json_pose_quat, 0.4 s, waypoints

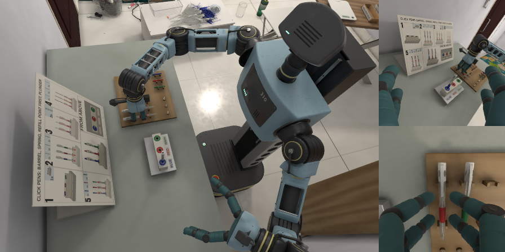R 541 -116 50, 0 0 -100, 0 -100 0, 19, tips 18 -18 131, 19 18 131, -19 18 131, -19 -18 131. L 434 321 306, 61 -73 -30, -66 -68 32, 112, tips 19 66 131, 19 -66 131, -19 -66 131, -19 66 131. Base. Camera 556 362 875, -23 -41 -88, -96 27 12
{"right": {"position": [0.541, -0.116, 0.050], "rotation": [0.002, 1.000, -0.002, -0.001], "gripper": 0.019, "thumb": [0.018, -0.018, 0.131], "index": [0.019, 0.018, 0.131], "middle": [-0.019, 0.018, 0.131], "ring": [-0.019, -0.018, 0.131]}, "left": {"position": [0.434, 0.321, 0.306], "rotation": [0.338, 0.777, -0.213, 0.486], "gripper": 0.112, "thumb": [0.019, 0.066, 0.131], "index": [0.019, -0.066, 0.131], "middle": [-0.019, -0.066, 0.131], "ring": [-0.019, 0.066, 0.131]}, "base": [0.000, 0.000, 0.000]}

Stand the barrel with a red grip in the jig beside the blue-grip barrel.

{"right": {"position": [0.541, -0.116, 0.033], "rotation": [-0.002, 1.000, 0.001, -0.001], "gripper": 0.020, "index": [0.019, 0.019, 0.131]}}
